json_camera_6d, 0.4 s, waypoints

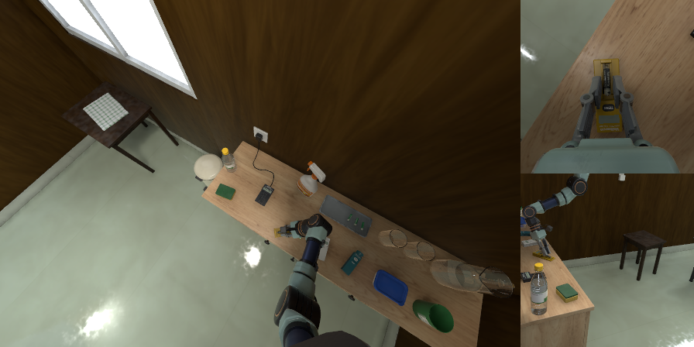R 118 289 864, -49 36 79, -11 -93 36, 17. Base. Camera 1746, 0 -36 -93
{"arm": {"position": [0.118, 0.289, 0.864], "rotation": [-0.866, -0.084, -0.493, -0.113, -0.928, 0.356], "gripper": 0.017}, "base": [0.000, 0.000, 0.000]}

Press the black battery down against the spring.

{"arm": {"position": [0.122, 0.285, 0.854], "rotation": [-0.860, -0.070, -0.506, -0.133, -0.926, 0.354], "gripper": 0.017}, "base": [0.000, 0.000, 0.000]}
